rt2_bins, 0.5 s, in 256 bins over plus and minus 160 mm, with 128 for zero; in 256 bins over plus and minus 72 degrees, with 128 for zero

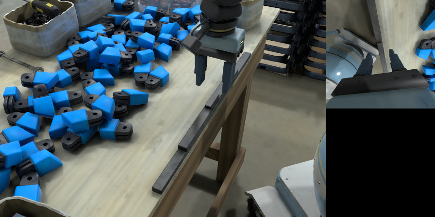R 145 540 81, 0 0 -100, 71 70 0, 48. Camera -424 818 541, 73 -21 -65, -30 -95 -2

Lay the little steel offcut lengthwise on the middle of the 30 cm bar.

0 128 128 183 127 128 128 0
